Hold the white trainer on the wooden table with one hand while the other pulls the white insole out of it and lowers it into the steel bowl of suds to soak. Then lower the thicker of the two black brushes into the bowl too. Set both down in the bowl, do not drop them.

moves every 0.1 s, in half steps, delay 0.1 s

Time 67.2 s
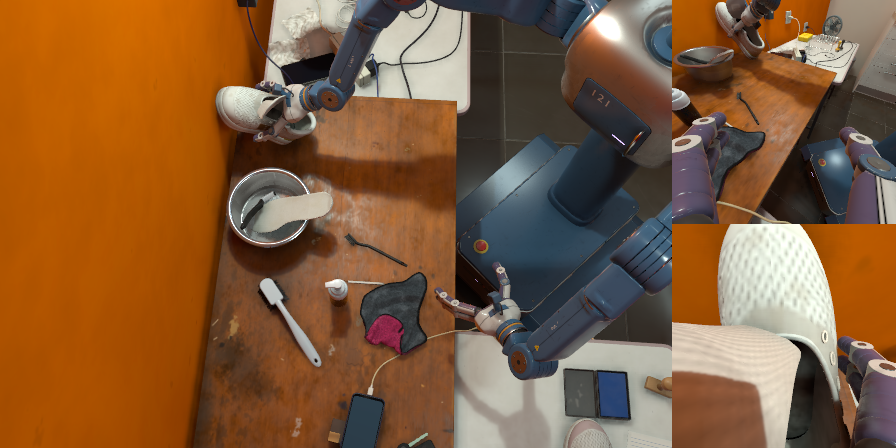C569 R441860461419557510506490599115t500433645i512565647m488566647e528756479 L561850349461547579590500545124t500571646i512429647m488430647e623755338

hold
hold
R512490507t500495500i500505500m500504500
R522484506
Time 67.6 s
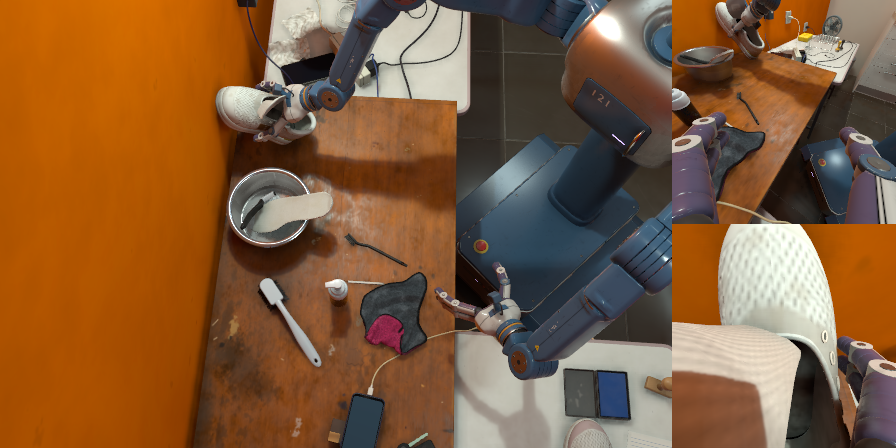C569 R441859461419557510506490599116t500433645i512566647m488566647e528755480 L561850349461547579590500545124t500571646i512429647m488430647e623755338

R539472507
R555458506
R568448505
R576444505
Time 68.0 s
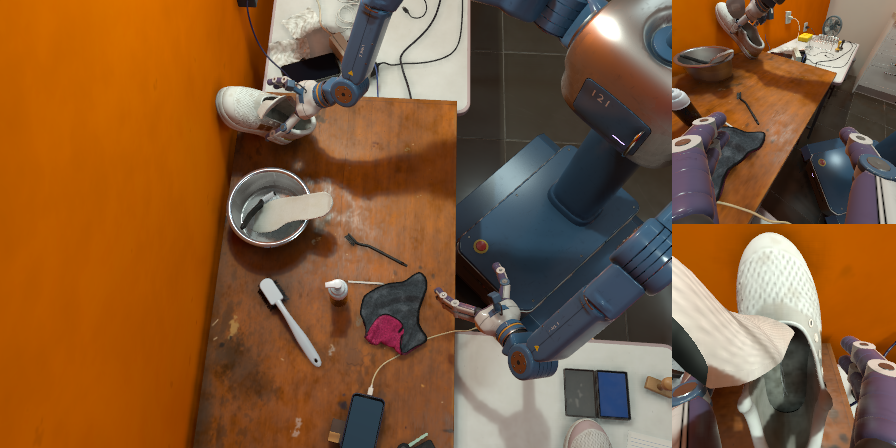C569 R452852460419557510506490599124t500428645i512570647m488570647e531749490 L561850349461547579590500544124t500571646i512429647m488430647e623755338

R580442507
R580440507
R569448509
R556458510
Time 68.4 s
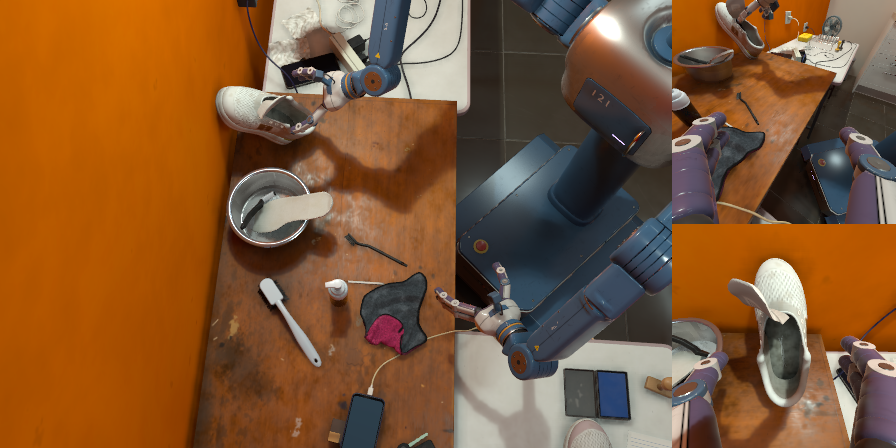C569 R469840458419557510506490599124t500428645i512570647m488570647e537747508 L561850349461547579590500544124t500571646i512429647m488430647e623755338

R539470513501502501500 L503498503
R526480514
R514488515
R507492516
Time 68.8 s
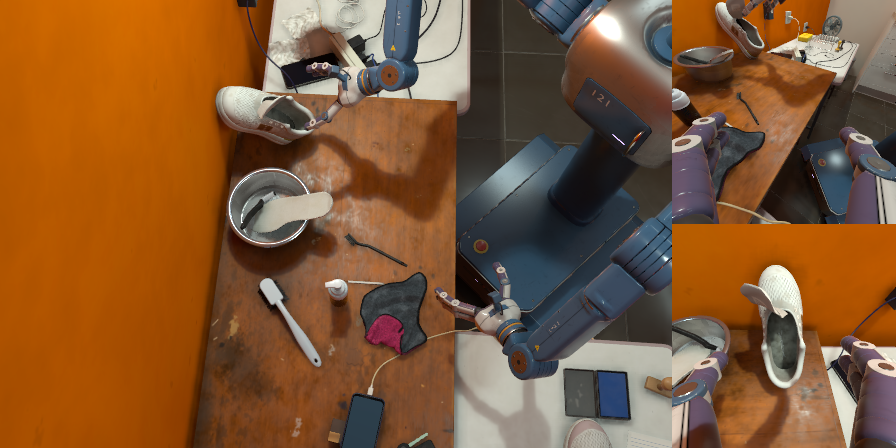C569 R474836457419557511506490599124t500428645i512570647m488570647e539749513 L561850349461547579590500545124t500571646i512429647m488430647e623755338

hold
hold
hold
hold
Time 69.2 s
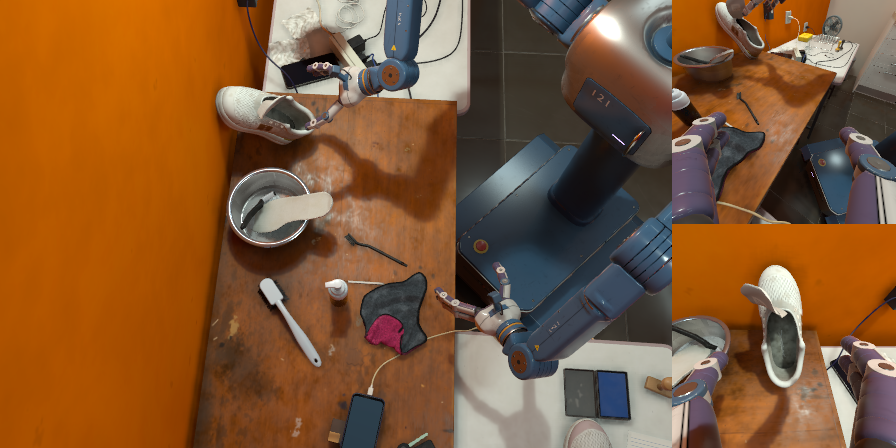C569 R474836458418557511506490599124t500428645i512570647m488570647e539749513 L561850349461547579590500545124t500571646i512429647m488430647e623755338

hold
hold
hold
hold
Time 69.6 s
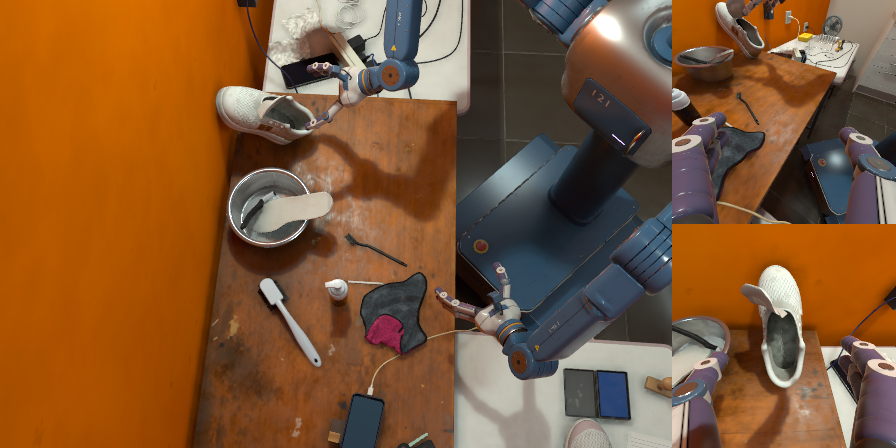C569 R474836457418557511506490599124t500428645i512570647m488570647e539749513 L561850349461547579590500545124t500571646i512429647m488430647e623755338

hold
hold
hold
hold
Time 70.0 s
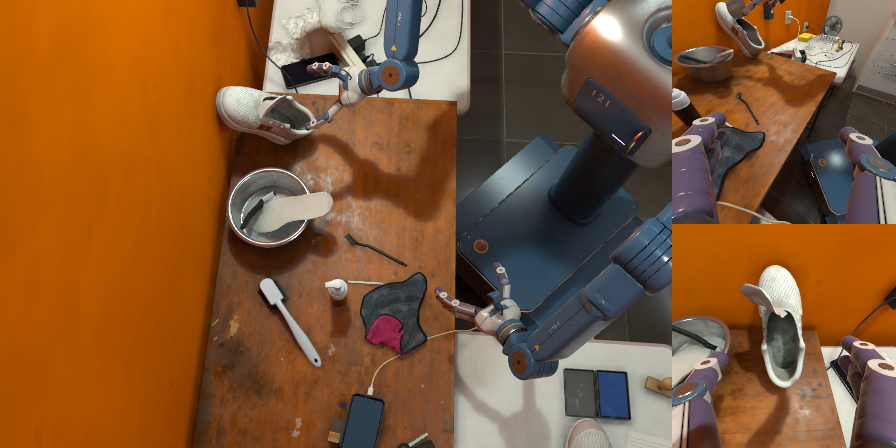C569 R474836457418557511506490599124t500428645i512570647m488570647e539749513 L561850349461547579590500545124t500571646i512429647m488430647e623755338

hold
hold
hold
hold
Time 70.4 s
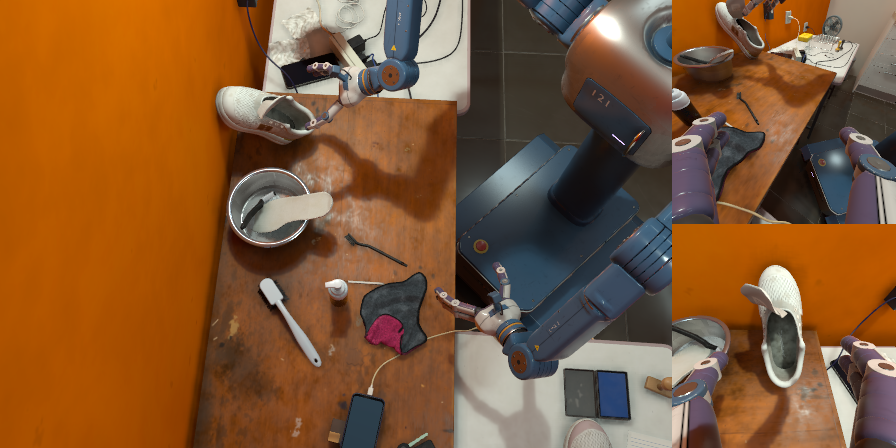C569 R474836457418557511506490599124t500428645i512570647m488570647e539749513 L561850349461547579590500545124t500571646i512429647m488430647e623755338

hold
hold
hold
hold
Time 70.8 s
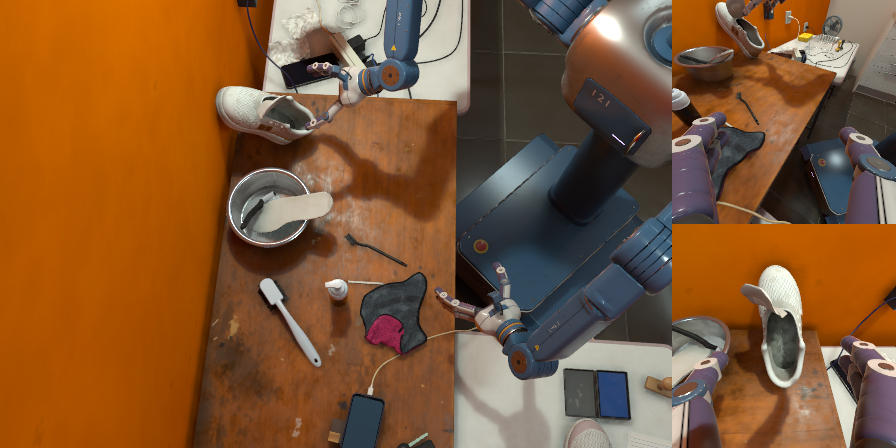C569 R474836457418557511506490599124t500428645i512570647m488570647e539749513 L561850349461547579590500545124t500571646i512429647m488430647e623755338

done
